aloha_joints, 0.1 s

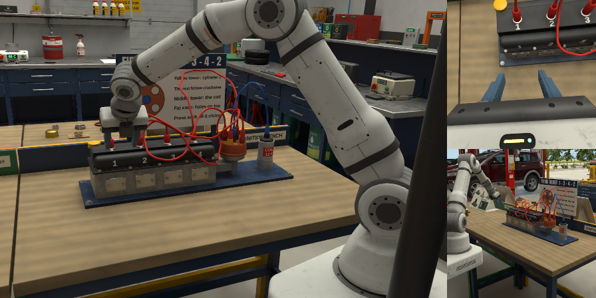R joints -31 32 89 -37 38 67, 682 271 218, 55 -11 -83, -19 -98 0, 59. Torso joints 555. Base. Camera -302 648 559, 77 -56 -32, -58 -82 4
[-0.533, 0.561, 1.558, -0.645, 0.661, 1.171, 0.54, 0.555, 0.000, 0.000, 0.000]

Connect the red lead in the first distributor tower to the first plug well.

done
